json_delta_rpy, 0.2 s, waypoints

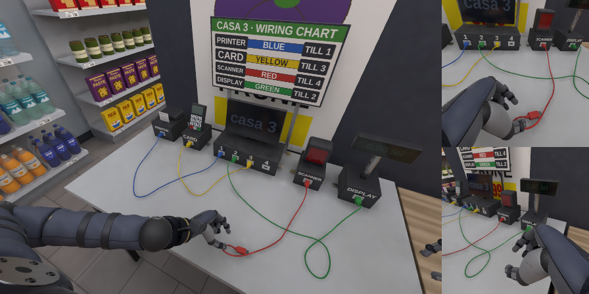R 441 -332 178, -3 65 -76, 98 17 10, 15, tips 14 26 124, 15 68 125, 7 43 74, -10 40 66, -21 39 59. L 377 118 63, 4 -64 -77, -99 -10 3, 18, tips 14 -24 124, 15 -70 125, 6 -44 74, -10 -40 66, -22 -39 59. Base. Head 22 40. Camera 129 32 631, 71 29 -64, 38 -93 0

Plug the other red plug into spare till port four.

{"right": {"position": {"x": 0.3, "y": 0.1, "z": 0.0}, "thumb": {"thumb_x": 0.3, "thumb_y": 0.4, "thumb_z": -0.2}, "index": {"index_x": -0.6, "index_y": 0.3, "index_z": 0.0}, "middle": {"middle_x": 0.0, "middle_y": 0.0, "middle_z": 0.1}, "ring": {"ring_x": 0.0, "ring_y": -0.1, "ring_z": 0.0}, "little": {"little_x": 0.6, "little_y": 0.1, "little_z": -0.4}}, "left": {"position": {"x": 5.4, "y": -12.4, "z": -15.7}, "rotation": {"roll": 2.0, "pitch": 0.6, "yaw": 0.0}, "thumb": {"thumb_x": 0.1, "thumb_y": 0.0, "thumb_z": 0.0}, "index": {"index_x": -0.2, "index_y": 0.1, "index_z": 0.0}, "middle": {"middle_x": -0.1, "middle_y": -0.1, "middle_z": 0.1}, "ring": {"ring_x": -0.1, "ring_y": 0.1, "ring_z": -0.6}, "little": {"little_x": 0.2, "little_y": 0.0, "little_z": 0.0}}, "base": {"forward": 0.2, "left": 0.0, "turn_left": 0.0}}
